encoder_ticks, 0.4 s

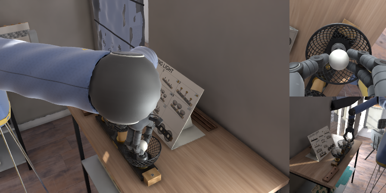R joints 106 64 -124 126 -70 -6 -56, 565 -393 130, 1 0 -100, -91 -42 -1, 35, tips 0 -29 176, 15 29 178, -15 29 178. Torso joints 828. Base. Camera 179 -1085 877, 42 72 -55, 86 -51 -2
3257,2771,633,3482,1257,1980,1414,35,0,-29,176,15,29,178,-15,29,178,828,0,0,2048

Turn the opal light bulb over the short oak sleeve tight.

3248,2774,647,3482,1248,1977,1916,21,0,-18,173,15,19,176,-15,20,176,828,0,0,2048
